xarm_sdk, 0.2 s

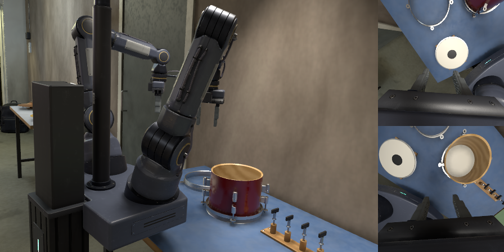R 352 -77 361, -1 0 -100, 58 -81 0, 52. L 368 234 364, -1 0 -100, -67 -74 1, 52. Base. Camera -509 -883 575, 68 71 -19, 73 -68 6
right.set_servo_cartesian([351.6, -77.0, 360.8, -179.9, 0.4, 35.6])
right.set_gripper_position(399)
left.set_servo_cartesian([368.1, 233.8, 364.4, 179.6, 0.1, -42.1])
left.set_gripper_position(406)
base.move(0.0, 0.0, 0.0)

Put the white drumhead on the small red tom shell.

right.set_servo_cartesian([339.6, -53.4, 316.4, -180.1, 0.0, 43.4])
left.set_servo_cartesian([358.8, 246.4, 319.7, 179.6, 0.1, -51.1])
base.move(0.3, 0.1, 0.0)
